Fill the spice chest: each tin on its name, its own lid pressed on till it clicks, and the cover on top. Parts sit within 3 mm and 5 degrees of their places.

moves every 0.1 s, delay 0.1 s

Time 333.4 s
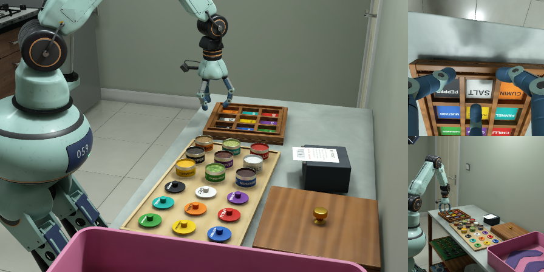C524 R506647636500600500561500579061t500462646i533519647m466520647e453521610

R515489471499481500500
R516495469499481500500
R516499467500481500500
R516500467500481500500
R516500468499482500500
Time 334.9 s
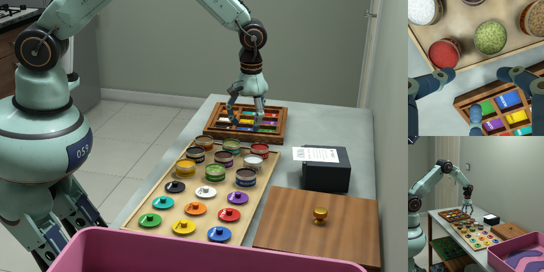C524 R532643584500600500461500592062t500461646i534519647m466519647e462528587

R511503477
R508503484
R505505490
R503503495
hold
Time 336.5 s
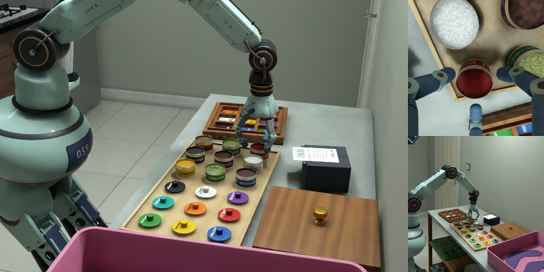C524 R537655573500600501456499590062t500461646i534519647m466519647e468538580

R500506500t500512500i489494500m510494500
R500503500t500511500i490494500m510494500
Rt500503499i496498499m504498499
Rt500505498i492495497m508495497
Rt500509496i487492494m514492494
Rt500510496i486492494
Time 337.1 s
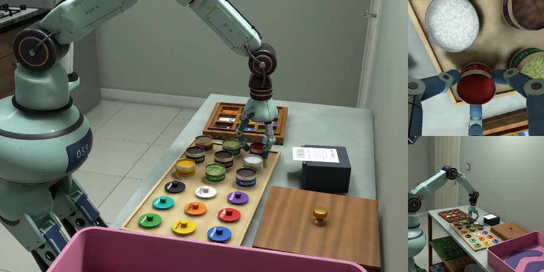C524 R537657573500600501456499590047t500469646i527516647m472516647e469539580

Ri487493495
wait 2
R500496500
R500490501
R501482504
R502475508
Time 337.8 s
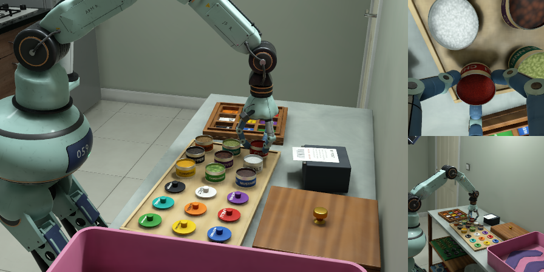C524 R537654573500600501456499590046t500469646i527515646m472516646e469538580

R504472518500503500500
R507474530500506500500
R510482542500508500500
R511492548500509501500
R511498551500509501500
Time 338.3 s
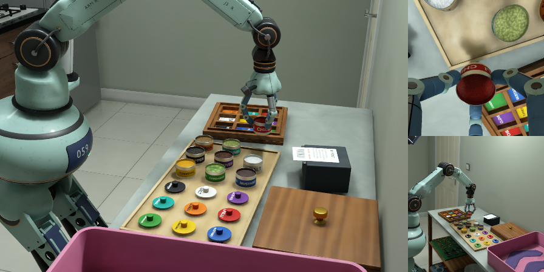C524 R541642588500600500465500594046t500469646i527515646m472516646e466533587

R512500551500508500500
R511500551500508500500
R512500551501509500500
R512500551501509499500
R511500551500508499500
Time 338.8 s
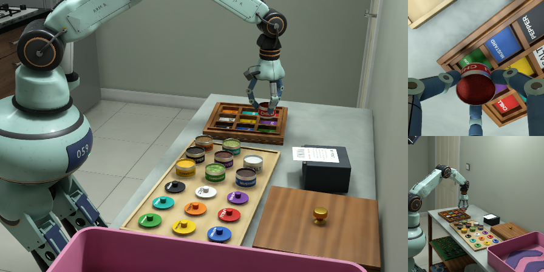C524 R547642616499600500481500598046t500469646i527515646m472516646e470540600

R511500550500508500500
R511501548501508500500
R510502543501506500500
R508502534
R505504524
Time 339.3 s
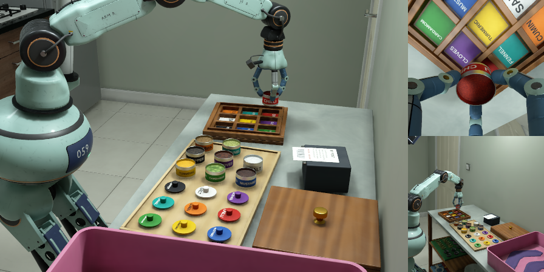C524 R553642641499600499493501600046t500469646i527515646m472516646e474553614

R503505515
R502503507
hold
hold
hold
R499505499
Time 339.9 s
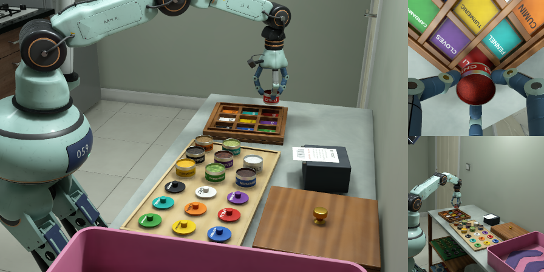C524 R554644647500600500493500600046t500469646i527515646m472516646e475559618

R499510499
R499516499
R500519500
R500518500t500509497m513491495
R500515500
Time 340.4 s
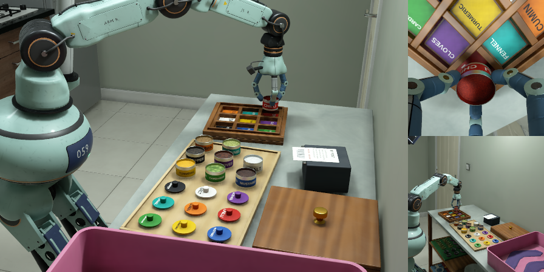C524 R554650646499600500493500600046t500469646i527515646m472516646e476562618

R500511500
R500509500
R500506500
R500503500
R500501500
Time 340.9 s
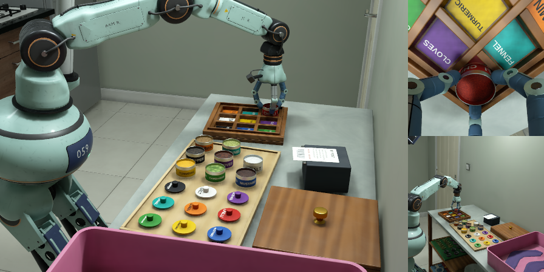C524 R554656646500600500493500600047t500469646i527515646m472515646e477565619

hold
hold
R500501500
hold
hold
Rt500507498i491495497m510495497
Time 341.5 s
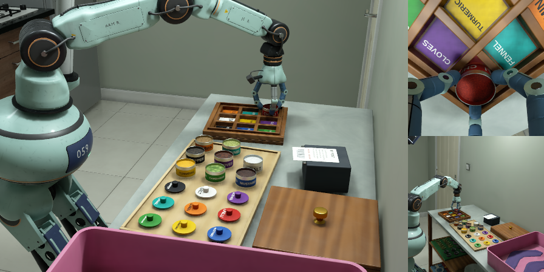C524 R554656646500600500493500600047t500469646i527515646m472515646e477565619

R500500500t500502499i497498499m504498499
Rt500499500i501501500m499500500
R500499500t500497500i503502500m497501500
R499495499t500495500i504503500m496502500
R499489497t500494500i506503500m495503500
R496483491i504502500m497503500
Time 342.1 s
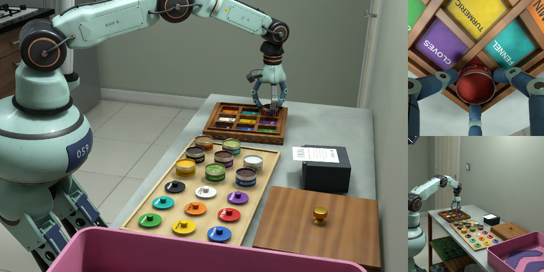C524 R554655646500600500493500600055t500464646i530518646m468517646e477564618

R492480484
R486483472500501500500i501501500
R481489461500502500500
R478494454500503500500t500500501
R477498453
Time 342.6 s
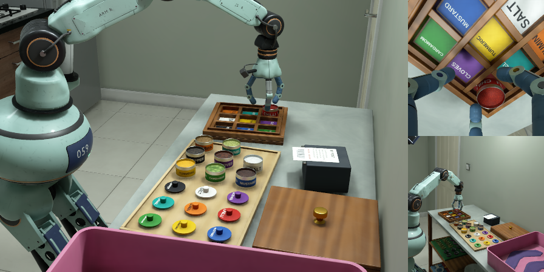C524 R547647632500600500495500600062t500461646i534519646m466519646e472548611

R477500453500502500500
R477500452499503501500
R477500452499503501500
R477500452500502500500
R477500452500502500500
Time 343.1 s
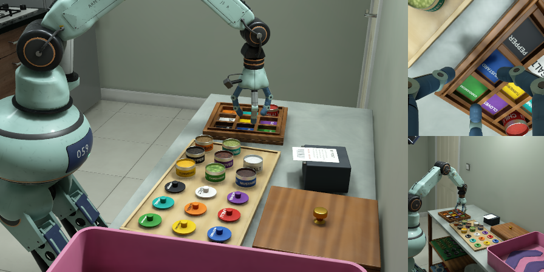C524 R534647606500600500500500600062t500461647i534519646m466519646e465533598

R477500452499503501500
R477500452499503501500
R477500453
R477500452500502500500
R477500453499503500500
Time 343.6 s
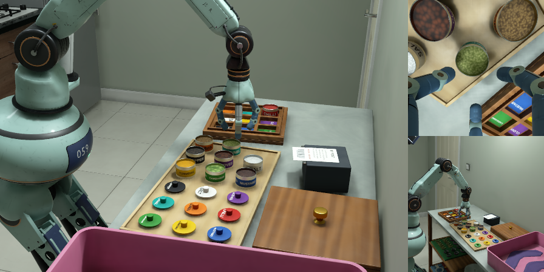C524 R521647580500600500504500600062t500461647i534520646m466519646e459524585

R480501459
R484502466
R488504476
R492505484
R496504492
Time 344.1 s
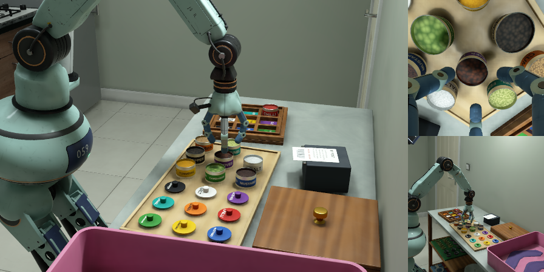C524 R512648562500600500506500600062t500461647i534520646m466519646e454521576

hold
hold
hold
R501504501
R501509501
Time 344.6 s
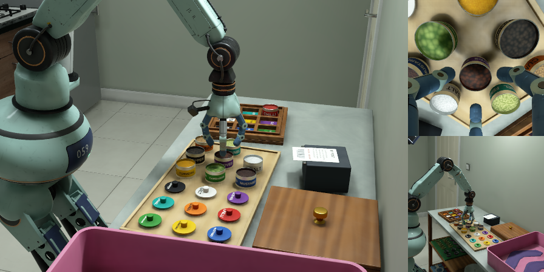C524 R511649561500600500506500600062t500461647i534520646m466519646e454521575

R501513501
R501515500
R500512500
R500508500t500507500i495497500m505498500
R500505500t500513500i490494500m510495500
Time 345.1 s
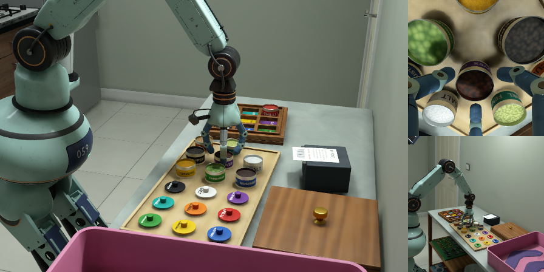C524 R511655561500600500506500600062t500461647i534519646m466519646e457525575

R500504500i490494500m510494500
Rt500502499i498499500m502499500
Rt500505498i494496498m506496498
Rt500509496i488493495m511493495
Rt500511496i486492494m514492494
Rm513492495
Ri487493495
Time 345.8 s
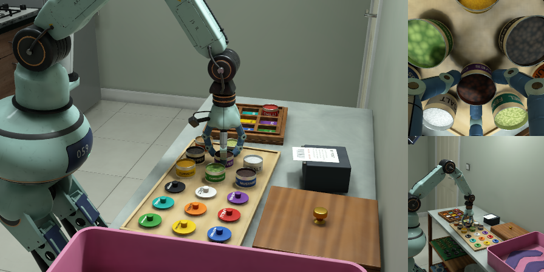C524 R511657561500600500506500600047t500470646i527516646m472516646e458526574

R500499500
R500495500
R501490501
R502482504
R505476509
R511475521500499500500
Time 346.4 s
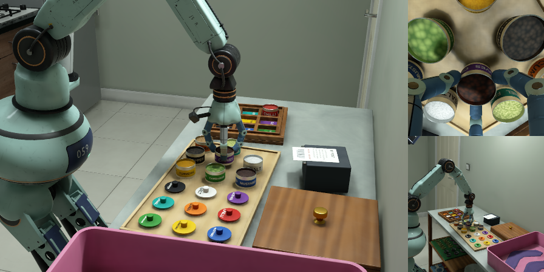C524 R512652562500600500507500600047t500470646i527516646m472516646e456524575

R518479533501498500500
R523487541501498500500
R526495545500497500500
R526499547500497500500
R526500547500497500500
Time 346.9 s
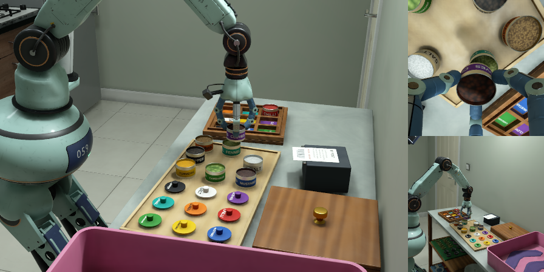C524 R522644579500600500503500600047t500470646i527516646m472516646e457523584

R526500547501497500500
R526500548501498500500
R525500547501498500500
R526500547501497500500
R526500546500497499500
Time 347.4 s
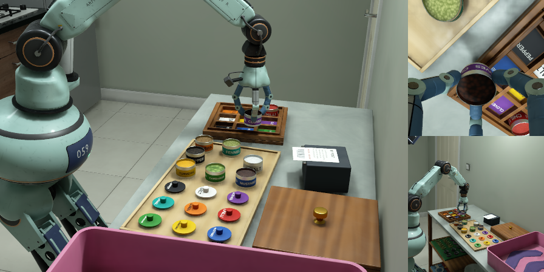C524 R536644605499600500498500600047t500470646i527516646m472516646e465532596

R525501545500497499500
R521502539
R517503531
R512504521
R507505514
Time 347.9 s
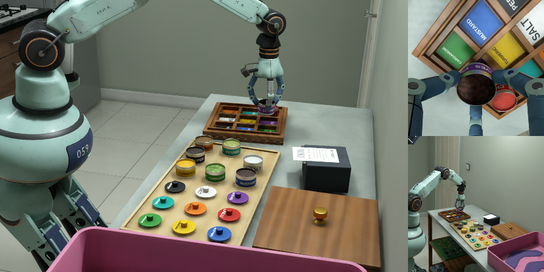C524 R549644627500600499495501600047t500470646i527516646m472516646e472545607

R503504507
hold
hold
hold
R500504498
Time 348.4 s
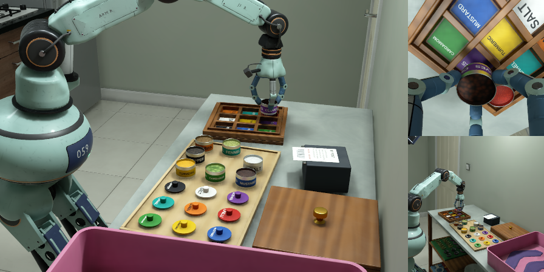C524 R550646630500600500495500600047t500470646i527516646m472516646e473549609

R501509497
R501513498
R500513499
R499514500
R500513500
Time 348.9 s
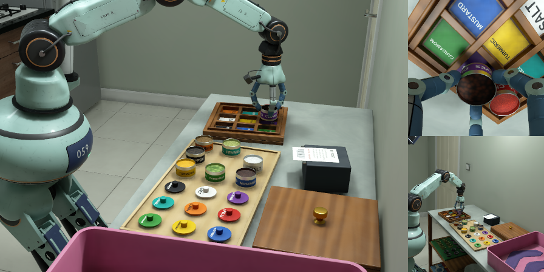C524 R550652630500600500495500600047t500470646i527516646m472516646e474551609

R501511500
R500508500
R500506500
R500503500
R500501500
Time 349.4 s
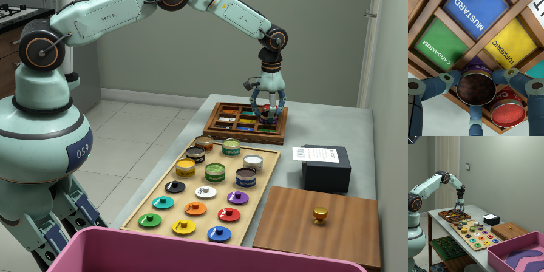C524 R551656630500600500495500600047t500470646i527516646m472516646e476554609

hold
hold
Rt500505499i494496498m507496498
R500499499t500500501i499500500m501500500
Rt500498500i502501500m498501500
R500499500t500496500i503502500m497502500
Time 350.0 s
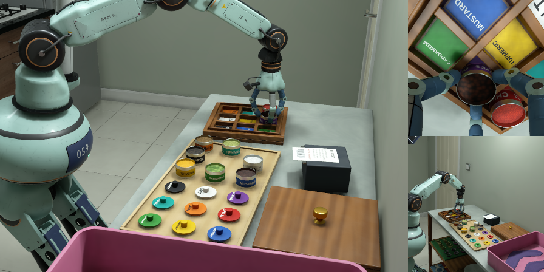C524 R551656629500600500495500600049t500469647i528516646m471517646e476554609

R500495500t500493499i505503500m495503500
R499489498m495503500
R495483491t500496500m498501500
R491480482
R485483470500501500500
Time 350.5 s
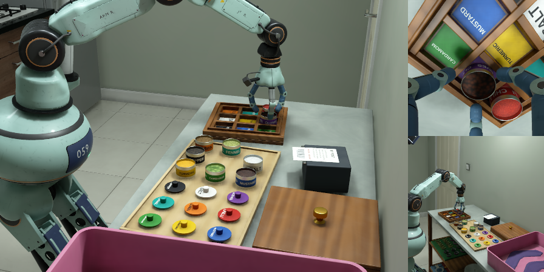C524 R549651627500600500495500600062t500461646i533519646m466520646e474550608

R480489460
R477495454500502501500
R476498452500503501500
R475500452
R475500452500502500500
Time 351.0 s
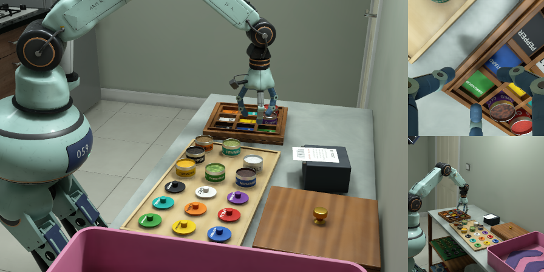C524 R537647604500600500498500600062t500461647i533519646m466520646e467535597

R475500452499502500500
R476500451499502501500
R476500451500502501500
R475500451500503501500
R475500451499503500500
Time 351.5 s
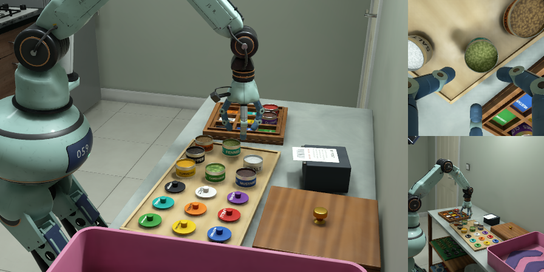C524 R524647578500600501502499600062t500461647i534519646m466520646e460526584

R475500451499502500500
R475500451499502500500
R476500452499502501500
R479501459
R483502466
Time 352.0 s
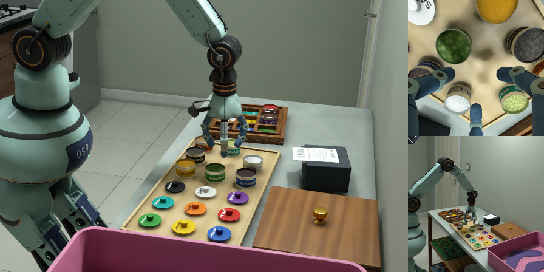C524 R510647552500600500506500600062t500461647i534519646m466520646e453521572

R488504476
R492506483500501500500
R496504492
hold
R500500500
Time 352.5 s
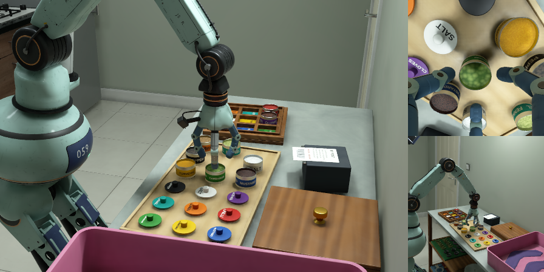C524 R505649543500600501507499600062t500461647i534519646m466520646e451522567

hold
R500501500
R500505500
R500509501
R500513501
R500514500
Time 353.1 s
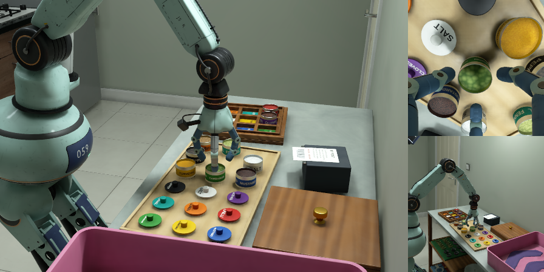C524 R505651543500600500507500600062t500461647i534519646m466520646e452523566

R500512499
R500508500t500506500i495497500m505497500
R500505500t500512500i490494500m510494500
R500503500t500512500i490494500m510494500
R500502500t500503499i496498499m504498499
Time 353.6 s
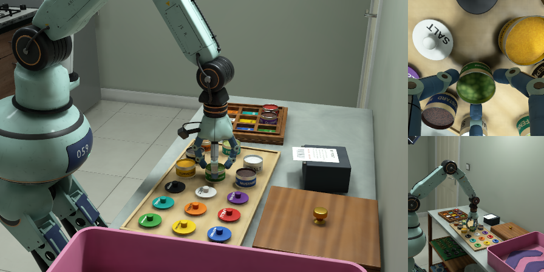C524 R505656543500600500507500600049t500468647i528516647m472516647e455526565

Rt500505498i492495497m508495497
Rt500510496i486492494m513492494
Rm513492495
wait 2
R500496500
R501490501
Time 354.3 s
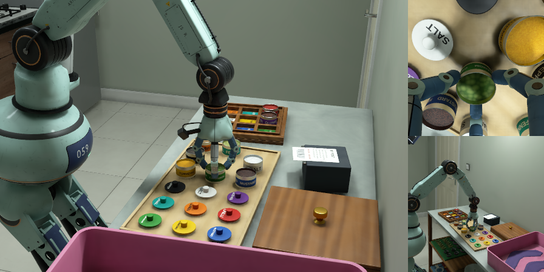C524 R505656543500600500507500600047t500469646i527516646m473516646e455526565

R503481504
R505475510
R512475522500499500500
R519479534500498500500
R525488542500497500500
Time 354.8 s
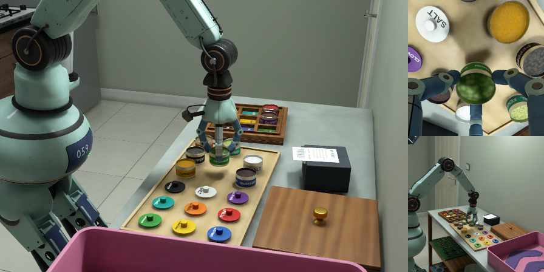C524 R509646550500600500506500600047t500469646i527516646m473516646e452521569

R527496546500497500500
R528499548500497500500
R528499548501497500500
R528500549501497500500
R528500548i488492496
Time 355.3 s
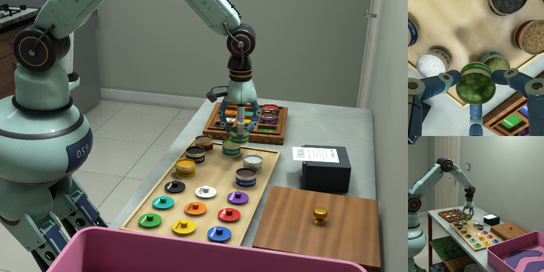C524 R524643575500600500500500600047t500469646i527516646m473516646e457524581

R527500548500498499500
R527500547501497499500
R527500547501497500500
R527501546501497500500
R523502541
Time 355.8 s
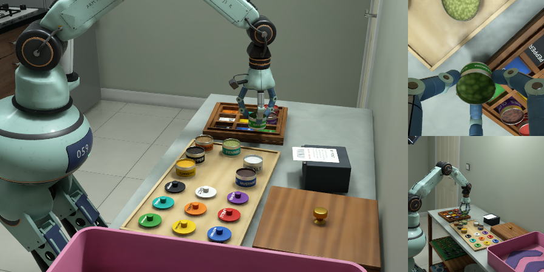C524 R539644600499600500496500600047t500469646i527516646m473516646e466532592

R518502532
R513504522
R508506514
R504504507
hold
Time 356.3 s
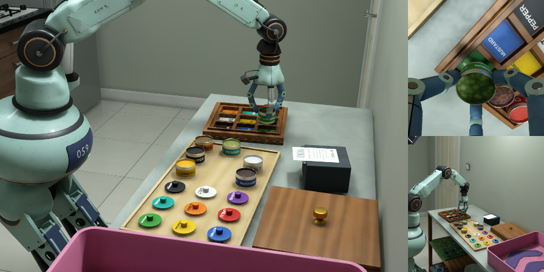C524 R547646614500600500494500600047t500469646i527516646m473516646e471542600

hold
hold
hold
R500505498
R499510498
R499512499
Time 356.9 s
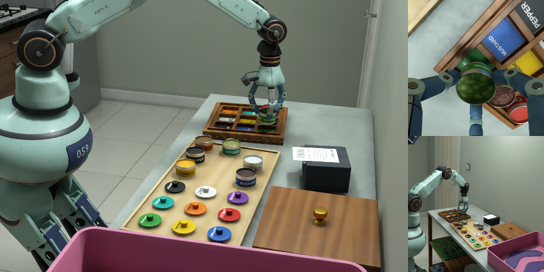C524 R547647613500600500494500600047t500469646i527516646m473516646e472542600

R500512499
R501513499
R500513500
R500511500
R500508500
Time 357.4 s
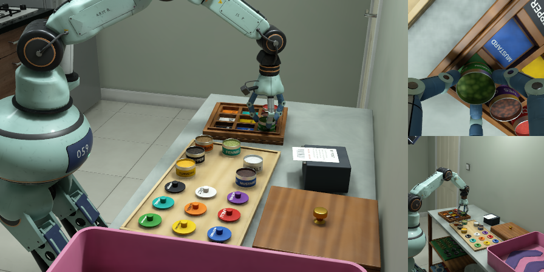C524 R547654613500600500494500600047t500469646i527516646m473516646e473546600

R500505500
R500503500
R500502500
hold
hold
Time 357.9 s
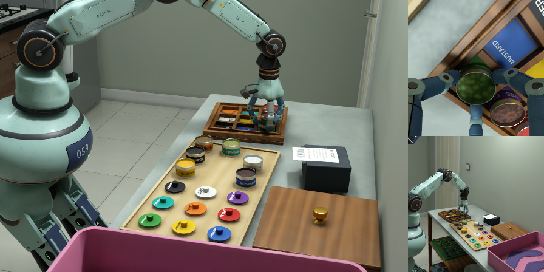C524 R547656613500600500494500600047t500469646i527516646m473516646e474547601

R500500500t500505498i494496498m506496498
Rt500499500i499500500m501500500
Rt500498500i502501500m498501500
R500499500t500496500i503502500m497502500
R500495499t500494500i505503500m495503500
R498490498m495503500
R494484494500501500500m497502500
R489481488500502500500
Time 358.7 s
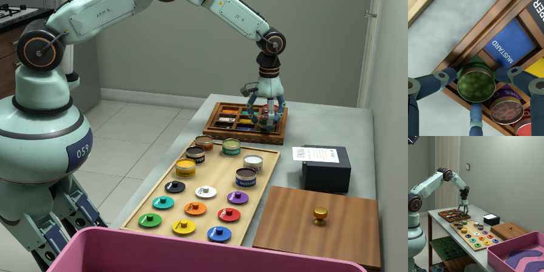C524 R547654613500600500494500600059t500462646i532519646m468519646e473546600

R482484478500503500500
R475488470500505500500
R470494465500506500500
R468498464499506501500
R468500463499506501500
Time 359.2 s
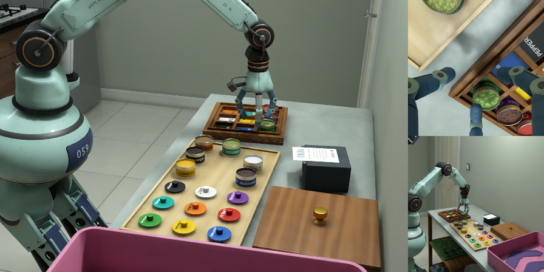C524 R536647600501600501502499600061t500461646i533519646m467520646e465532593

R470501464500506501500
R473501468500505501500
R478502474500503500500
R484504482
R489506488
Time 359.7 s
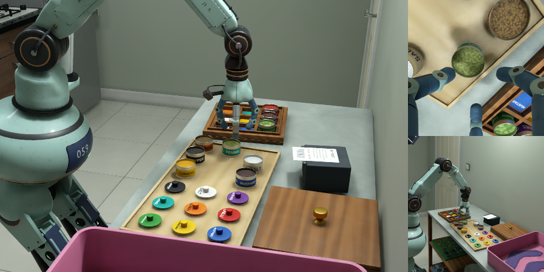C524 R520647583501600501511499599061t500461646i533519646m467520646e458523585

R495504494499500501500
R499501498
hold
hold
R500505500
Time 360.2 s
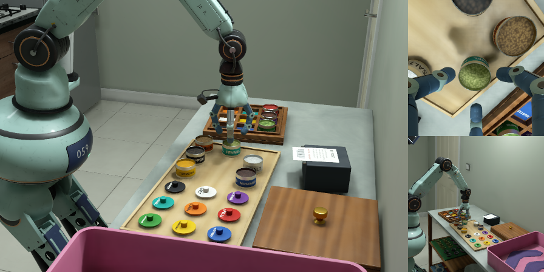C524 R517649580500600500511500599061t500461646i533519646m467520646e457523584

R501510500
R501513500
R501514500
R500512499
R500508499t500505500i495497500m505497500
